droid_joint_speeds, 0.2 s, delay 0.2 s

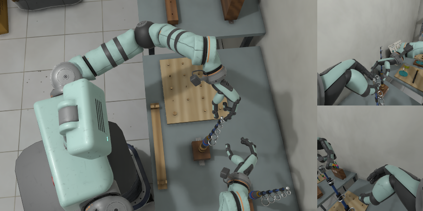R joints 82 97 -55 121 114 -30 80, 516 -174 410, 4 86 -50, 100 -5 -1, 38, tips 13 14 104, 18 64 105, 4 65 105. L joints 102 33 -36 85 119 -89 75, 490 -96 488, -35 -50 -79, -78 62 -5, 7, tips 13 -24 104, 13 -50 105, 5 -37 61. Torso joints 178. Base. Camera 225 -274 1305, 12 32 -94, 93 -37 0

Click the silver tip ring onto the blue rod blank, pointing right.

[0.00, 0.00, 0.00, 0.00, 0.00, 0.00, 0.00, 0.53, 0.000, 0.000, 0.000, 0.000, 0.000, 0.000, 0.000, 0.000, 0.000, 0.00, 0.00, 0.00, 0.00, 0.00, 0.00, 0.00, 0.93, 0.000, 0.006, 0.005, -0.001, -0.004, 0.007, 0.001, 0.001, 0.019, 0.000, 0.000, 0.000, 0.00]
